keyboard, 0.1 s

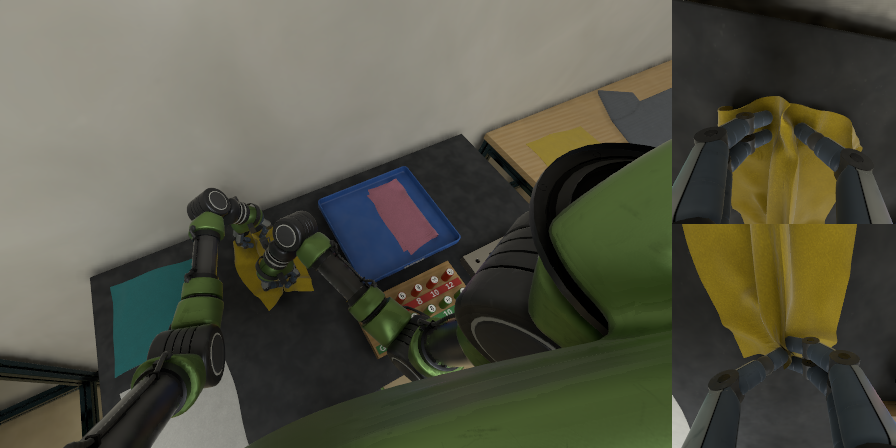R -143 806 286, 1 100 0, 85 -1 53, 0, tips 0 -4 141, 12 8 144, -12 7 144. L -245 844 440, -2 100 -1, 87 2 50, 23, tips 0 20 145, 12 -21 146, -12 -20 146. Base. Camera 861, 0 86 50, 100 0 0

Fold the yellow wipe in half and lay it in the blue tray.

L> x5 thumb 0 11 3 index 0 -7 2 middle 0 -7 3
